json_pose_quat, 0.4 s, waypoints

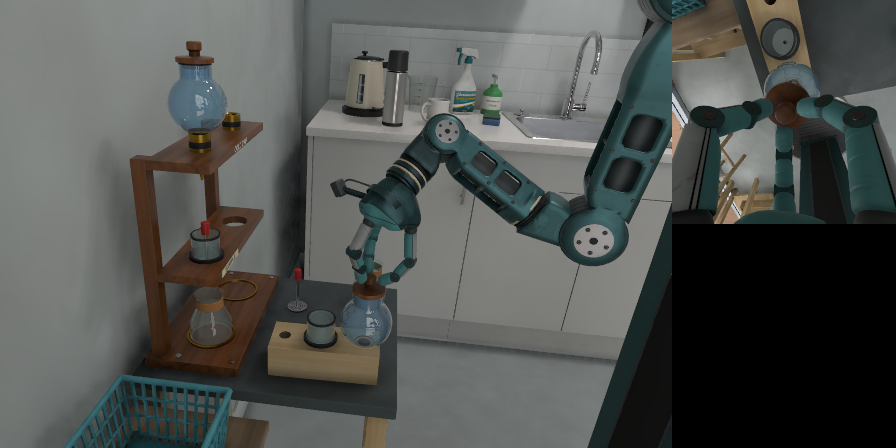R 433 -29 198, 18 7 -98, -75 -64 -18, 27, tips 0 -22 151, 20 12 151, -17 10 150. Camera 493 678 588, 0 -92 -40, -100 -3 5
{"arm": {"position": [0.433, -0.029, 0.198], "rotation": [0.071, -0.902, 0.421, -0.066], "gripper": 0.027, "thumb": [0.000, -0.022, 0.151], "index": [0.020, 0.012, 0.151], "middle": [-0.017, 0.010, 0.150]}}

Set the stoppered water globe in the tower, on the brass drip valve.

{"arm": {"position": [0.432, -0.029, 0.227], "rotation": [0.091, -0.908, 0.395, -0.109], "gripper": 0.079, "thumb": [0.000, -0.049, 0.152], "index": [0.044, 0.026, 0.153], "middle": [-0.042, 0.024, 0.152]}}
